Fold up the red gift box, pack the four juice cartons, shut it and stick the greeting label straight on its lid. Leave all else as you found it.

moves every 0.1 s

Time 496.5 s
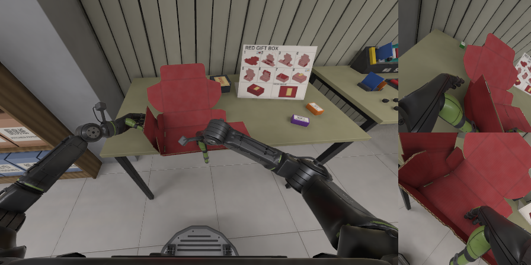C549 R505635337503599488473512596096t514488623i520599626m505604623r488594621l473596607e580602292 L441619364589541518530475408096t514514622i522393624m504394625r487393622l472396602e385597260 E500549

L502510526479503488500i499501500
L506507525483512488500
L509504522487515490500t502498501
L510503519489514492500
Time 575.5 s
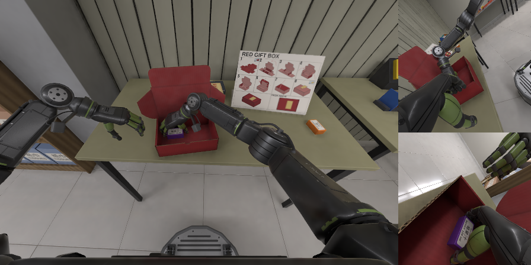C549 R474634362497598520401500485092t515493624i521599626m504600625r487600622l473598606e551583305 L434606335514599503403514480070t515496625i521411626m504411625r488411622l472409608e380580265 E500549

R501498499t500501500
R501495498
R501485496
R502474493
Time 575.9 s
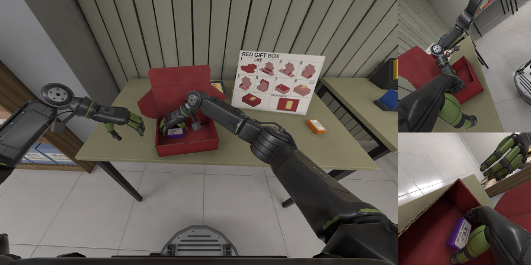C549 R474630361497598520401500485090t515494624i521599625m504600625r487600622l472599605e552583306 L434606335514599503403514480070t515496625i521411626m504411625r488411622l472409608e380580265 E500549

R504464484
R505458475
R505463473
R504473478
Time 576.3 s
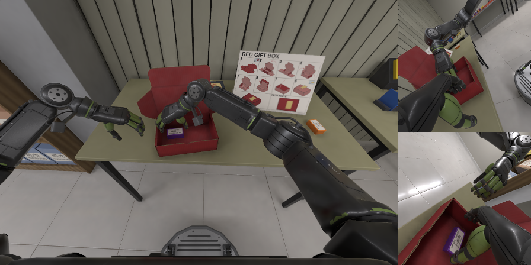C549 R475615351497598521401500485090t515494624i521599625m504600625r487600622l472599605e561579307 L434606335514599503403514480070t515496625i521411626m504411625r488411622l472409608e379580265 E500549

R503485488499500499500
R501495496
hold
hold
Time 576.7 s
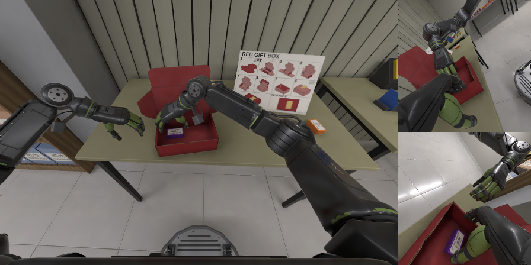C549 R475612350498598520401501485090t515494624i521599625m504600625r487600622l472599605e562578307 L434606335514599503403514480070t515496625i521411626m504411625r488411622l472409608e380580265 E500549

R513497496499500501500e512500499 L496501506501494501500t500507500i500493500m500493500r500493500l500494498
R528496494498500501500e525501497 L491503514502487502500t500516498i500486499m500483500r500483500l500490495
R544495492497500502500e538503493 L485505522502481503500m500484500
R555494490496500502500 L481506528502477503500i500492499r500490499l500493497
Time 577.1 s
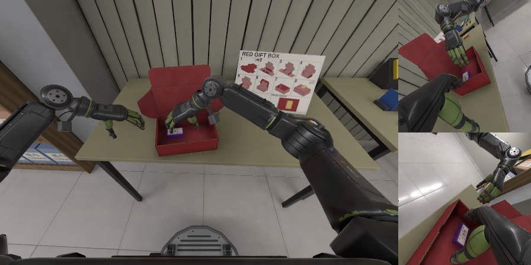C549 R489611347496598517401498485090t515494624i521599625m504600625r487600622l472599605e573578306 L428608343509599507410511459096t515510623i521397625m504395625r488395622l473402606e379580264 E500549

R560493489495500502500 L482506528502478503500i500496499l499494497e499496500
R560491488495500502500 L485504522502482503500l499494497e500497502
R560489488495500502500 L492502512502489502500t500501500e500499501
R560488488495500502500 L498500504
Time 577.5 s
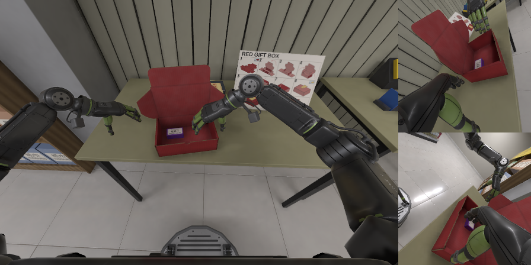C549 R515607342493599510401494486090t515494624i521599625m504600625r487600622l472599605e594579297 L422610351504599511421510440096t515512623i521395624m504394625r488393621l472396602e378579264 E500549

R559486489494500503500 L500498500
R560485489494500503500
R559483489494500502500 L501499499
R556482489494500502500
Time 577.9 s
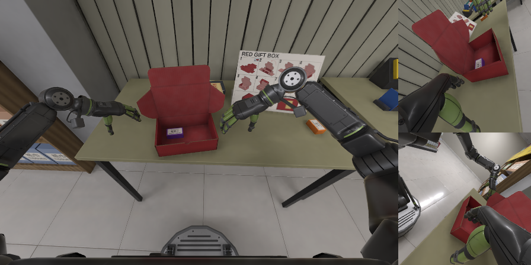C549 R540600337488599502402489487090t515494624i521599625m504600625r487600622l472599605e609577286 L422610351504599511421510440096t515512623i521395624m504394625r488393621l472396602e378579264 E500549

R545484492496500502500e521489482
R531489494497500501500
R516493497
R505497499499500500500
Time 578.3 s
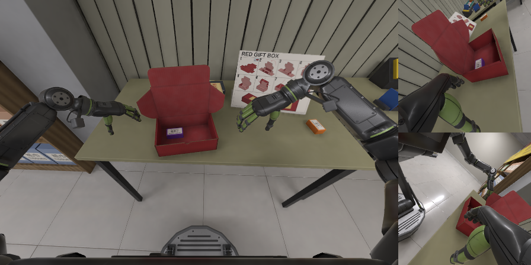C549 R552596335487599498402486487090t515494624i521599625m504600625r487600622l472599605e616573281 L422610351504599511421510440096t515512623i521395624m504394625r488393621l472396602e378579264 E500549

hold
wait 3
R500500499
hold
hold
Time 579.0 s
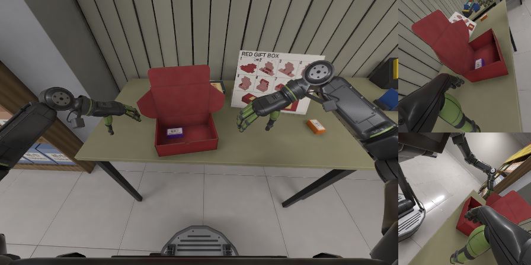C549 R552596335487599498402486487090t515494624i521599625m504600625r487600622l472599605e616573281 L422610351504599511421510440096t515512623i521395624m504394625r488393621l472396602e378579264 E500549

R500499499
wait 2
R500499499
B503500500
B509501499
B518503499
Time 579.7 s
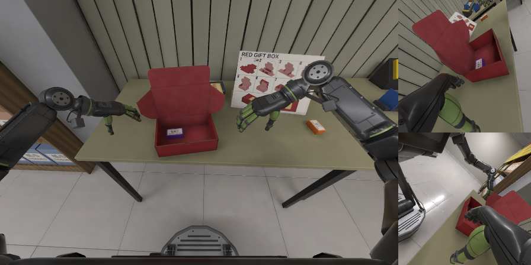C549 R551596335487599498402486487090t515494624i521599625m504600625r487600622l472599605e615573282 L422610352504599512421510440096t515512623i521395624m504394625r488393621l472396602e378579265 E500549

B527504498
B535505497
B542505497
B548506497
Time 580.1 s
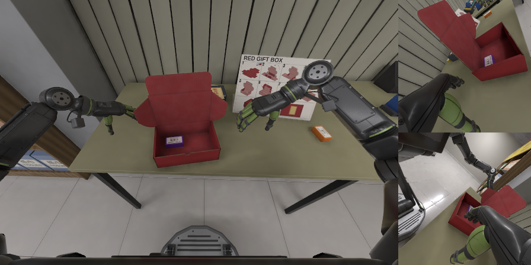C549 R551596335487599498402487487090t515494624i521599625m504600625r487600622l472599605e616573281 L422610352504599512421510440096t515512623i521395624m504394625r488393621l472396602e378579265 E500549

B552507496
B555508496
B557508496
B558507496
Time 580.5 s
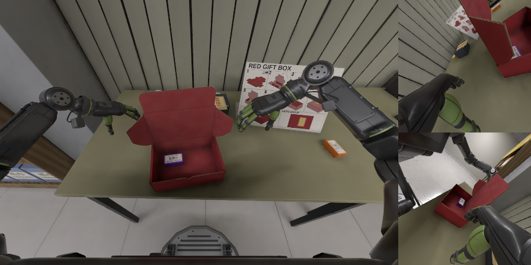C549 R551596335487599498402486487090t515494624i521599625m504600625r487600622l472599605e616573281 L422610352504599511421510440096t515512623i521395624m504394625r488393621l472396602e378579264 E500549

B558507495
B556507496
B554507496
B550507496
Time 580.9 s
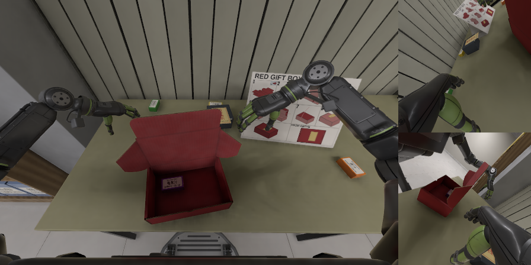C549 R551596334487599498402486487090t515494624i521599625m504600625r487600622l472599605e616573280 L422610351504599511421510440096t515512623i521395624m504394625r488393621l472396602e378579264 E500549

B545506496
B538505497
B531504498
B523503499
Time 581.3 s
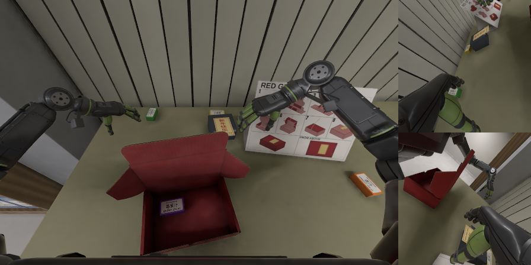C549 R552596334487599498402487487090t515494624i521599625m504600625r487600622l472599605e616573279 L422610351504599511421510440096t515512623i521395624m504394625r488393621l472396602e378579263 E500549

B514502499
hold
hold
hold
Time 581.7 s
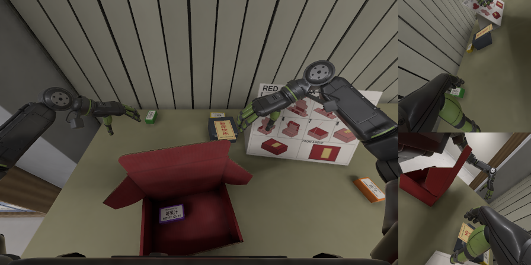C549 R551596334487599498402487487090t515494624i521599625m504600625r487600622l472599605e616573280 L422610351504599511421510440096t515512623i521395624m504394625r488393621l472396602e378579263 E500549

hold
hold
hold
hold
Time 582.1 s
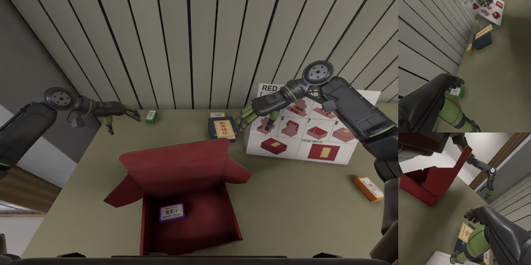C549 R551596335487599498402486487090t515494624i521599625m504600625r487600622l472599605e616573281 L422610351504599511421510440096t515512623i521395624m504394625r488393621l472396602e378579264 E500549

hold
hold
hold
hold
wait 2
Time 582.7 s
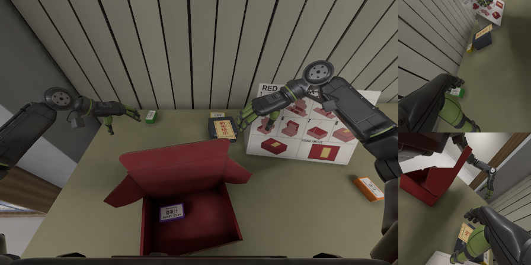C549 R551596335487599498402487487090t515494624i521599625m504600625r487600622l472599605e616573281 L422610351504599511421510440096t515512623i521395624m504394625r488393621l472396602e378579264 E500549

hold
L505501506500494501500
L509504514500487502500
L513505525500480504500
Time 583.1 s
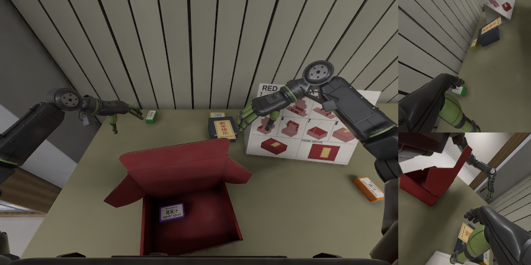C549 R551596335487599498402487487090t515494624i521599625m504600625r487600622l472599605e616573281 L424612356500599511429508430096t515512623i521395624m504394625r488393621l472396602e379580266 E500549

L515503535501474505500
L516501542501471505500
L515501544501471505500
L513502544500471505500
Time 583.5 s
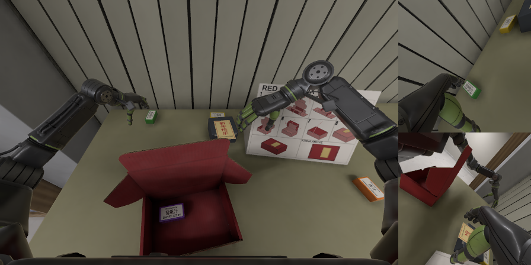C549 R551596335487599498402487487090t515494624i521599625m504600625r487600622l472599605e616573281 L429614374488599508464504407096t515512623i521395624m504394625r488393621l472396602e390583281 E500549

L512503543499472505500
L511506541499475505500
L509509536499481505500
L505512523500492504500
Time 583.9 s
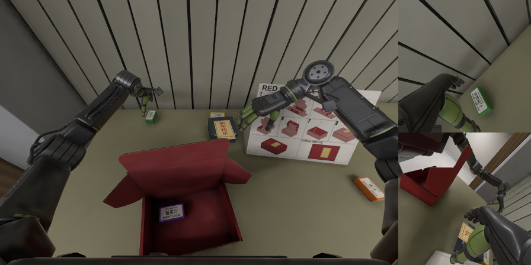C549 R551596334487599498402486487090t515494624i521599625m504600625r487600622l472599605e615573280 L433617391480598500496500400096t515512623i521394624m504394625r488393621l472396602e410582297 E500549

L501513509500503502500
L499509501
hold
hold
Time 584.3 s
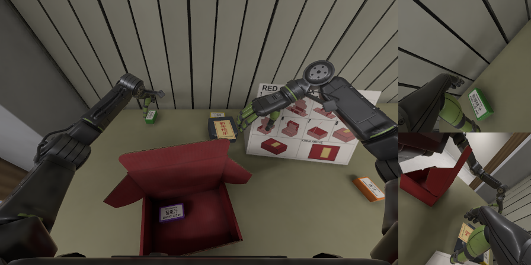C549 R551596334487599498402486487090t515494624i521599625m504600625r487600622l472599605e616573280 L433621392479598501492500400096t515512623i521395624m504394625r488393621l472396602e412582298 E500549

hold
hold
hold
L498499499
L498499499
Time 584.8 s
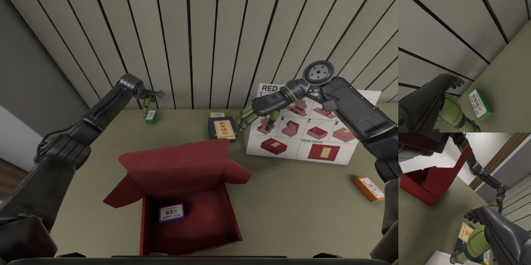C549 R551596334487599498402486487090t515494624i521599625m504600625r487600622l472599605e616573280 L433621392479598501492500400096t515512623i521395624m504394625r488393621l472396602e412582298 E500549

hold
hold
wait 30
L500505500
L501511500500499500500
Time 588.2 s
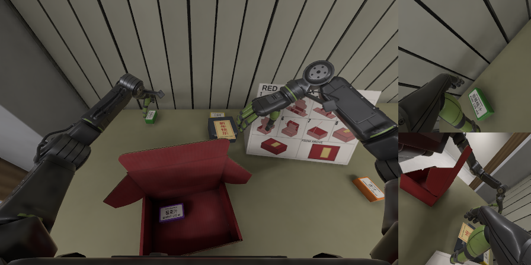C549 R551596334487599498402486487090t515494624i521599625m504600625r487600622l472599605e616573280 L433622392479598501492500400096t515512623i521395624m504394625r488393621l472396602e412583298 E500549

L501517500
L501520500500499500500
L501520500
L500516499501499500500
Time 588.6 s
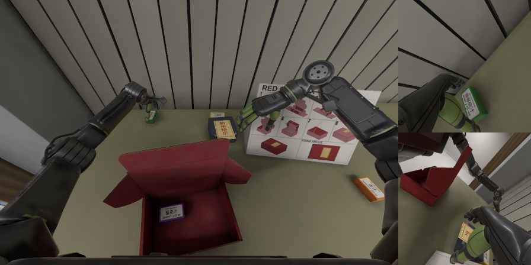C549 R551596334487599498402486487090t515494624i521599625m504600625r487600622l472599605e616573280 L433630393479598501494499400096t515512623i521395624m504394625r488393621l472396602e415586297 E500549

L499513499
L500508499
L500503499
hold
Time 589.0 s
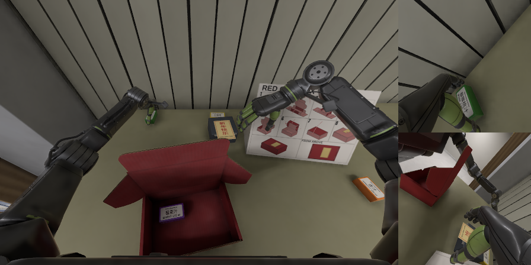C549 R551596334487599498402486487090t515494624i521599625m504600625r487600622l472599605e616573280 L433634393479598501495500400096t515512623i521395624m504394625r488393621l472396602e415588297 E500549

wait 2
L500499499
Lt500489502i500508501m500505500r500506500l500503502
hold
Li500507500m500505500r500505500l500503502
Lt500495500i500505500m500505500r500505500l500504502
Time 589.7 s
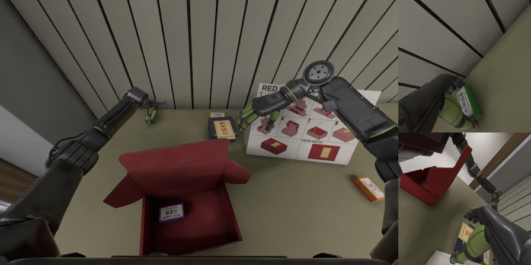C549 R551596334487599498402486487090t515494624i521599625m504600625r487600622l472599605e616573280 L433635393479598501495500400087t515502625i521403625m504399625r488399621l472399604e415588297 E500549

Lt500496500i500505500m500505500r500506500
Lt500496500i500506500m500505500l500503502
Lt500495500i500506500m500505500r500506500
Lt499500500i500501500m500505500r500506500l500502501
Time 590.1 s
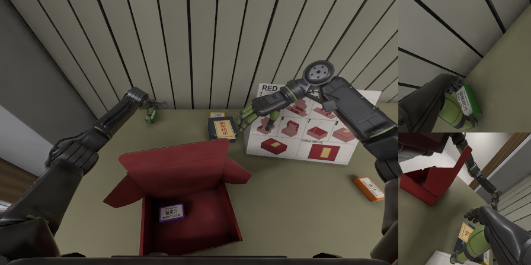C549 R551596334487599498402486487090t515494624i521599625m504600625r487600622l472599605e616573280 L433635393479598501495500400078t515499624i521408625m504405625r488405621l472403606e415588297 E500549

Li500499500m500505500r500506500l500505502
Lm500505500r500505500l500505502
Lt500499500m500505500r499500500
Lt500499500i500502500m500500501r500501500l500506501
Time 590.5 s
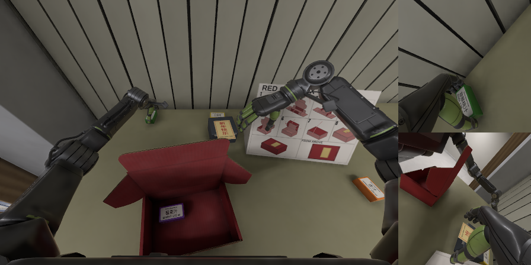C549 R551596334487599498402486487090t515494624i521599625m504600625r487600622l472599605e616573280 L433635393479598501495500400078t515501624i521407625m504410625r488410621l472408608e415588297 E500549

Lt500493501i500504501m500499500l500504501
Lt500489501i500506501m500501500r500502500
Lt500486501i500506501m500503500
Li500506500m500504499
Lt500489500i500506500r500503500
hold
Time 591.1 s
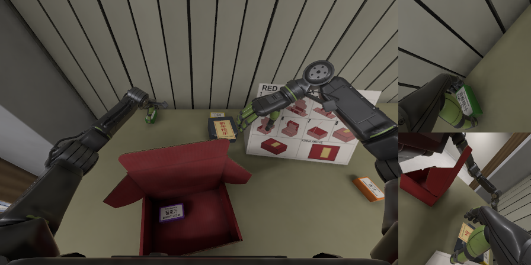C549 R551596334487599498402486487090t515494624i521599625m504600625r487600622l472599605e616573280 L433635393479598501495500400074t515499624i521410625m504410625r487410621l472412609e415588297 E500549

Lm500503500
hold
hold
L499489499
L499478497500501500500
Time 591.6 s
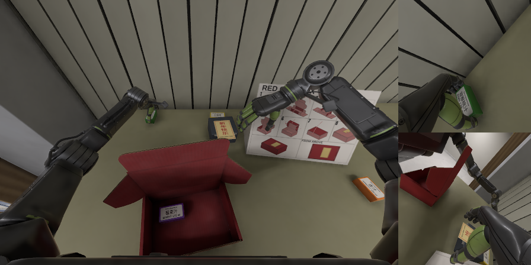C549 R551596334487599498402486487090t515494624i521599625m504600625r487600622l472599605e616573280 L433633393479598501495500400074t515499624i521410625m504410625r487410621l472412609e415587297 E500549

L499469489500503500500e485489498
L498465478500504500500
L495467462500508500500
L492471448500512499500
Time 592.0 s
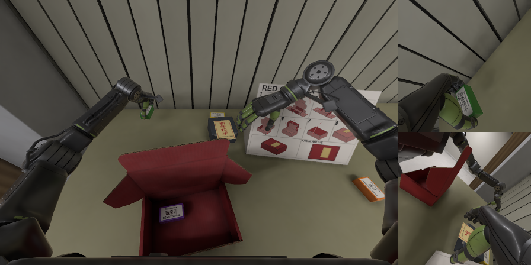C549 R551596334486599498402486487090t515494624i521599625m504600625r487600622l472599605e615573280 L433619384479598503487501401074t515499624i521410625m504410625r487410621l472412609e404584292 E500549

L485474443499513499500
L479474444499513500500t499489501
L473474447499514500500
L468475450499514500500
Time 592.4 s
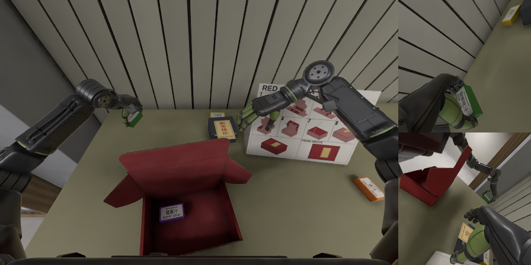C549 R551596335487599498402486487090t515494624i521599625m504600625r487600622l472599605e616573280 L425608360480598508467501406074t515499624i521410625m504410625r487410621l472412609e384580274 E500549

L464475453499514500500
L461475456499514500500
L458475459499514500500
L456476462499513499500
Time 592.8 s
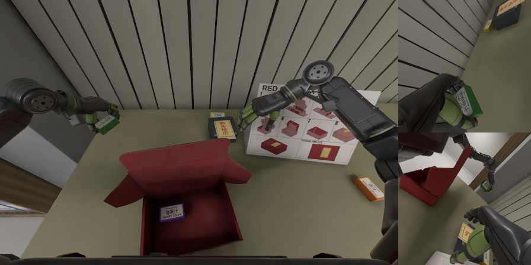C549 R551596335487599498402486487090t515494624i521599625m504600625r487600622l472599605e616573281 L408597341482598511448500415074t515499625i521410625m504410625r487410621l472412609e370566251 E500549

L463480470499511499500
L473485480500508500500
L486492490500504500500
hold
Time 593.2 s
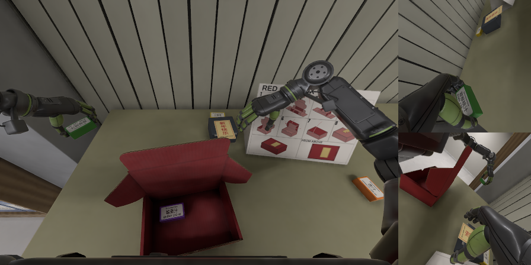C549 R551596335487599498402487487090t515494624i521599625m504600625r487600622l472599605e616573281 L396591333484598514438500422074t515499625i521410625m504410625r487410621l472412609e367554238 E500549

hold
hold
hold
hold
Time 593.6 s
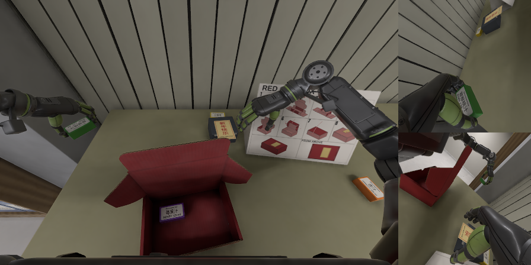C549 R551596335487599498402487487090t515494624i521599625m504600625r487600622l472599605e616573281 L396591332484598513438500422074t515499625i521410625m504410625r487410621l472412609e367554238 E500549

L501498498
hold
hold
hold
B498499500
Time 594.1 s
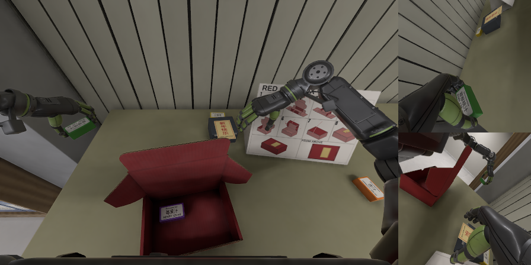C549 R551596335487599498402487487090t515494624i521599625m504600625r487600622l472599605e616573281 L396591332484598513438500422074t515499625i521410625m504410625r487410621l472412609e367554238 E500549

B491497500
L502498498 B480493500
Lt498489500 B470489500
B460485500
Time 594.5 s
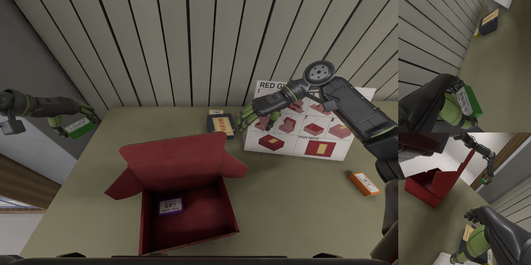C550 R552596334487599498402487487090t515494624i521599625m504600625r487600622l472599605e617573278 L397591331484598513438500422074t515499625i521410625m504410625r487410621l472412609e368553235 E500549

B453483501
B447481501
B442479501
B439478500
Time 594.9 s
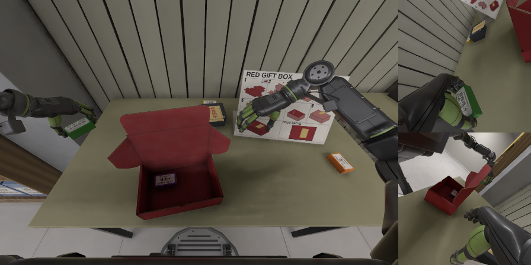C549 R552596334487599498402487487090t515494624i521599625m504600625r487600622l472599605e616573280 L397591332484598513438500422074t514499624i521410625m504410625r487410621l472412609e367553237 E500549

B438477500
Lt500489501 B440478500
B442479501
B446480501
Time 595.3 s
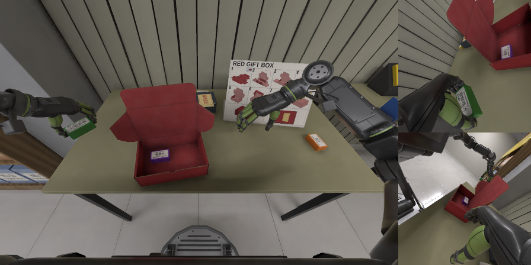C549 R551596335487599498402486487090t515494624i521599625m504600625r487600622l472599605e615573282 L396591332484598513438500422074t514499624i521410625m504410625r487410621l472412609e367554238 E500549

B451482501
B459485500
B468488500
B477492500
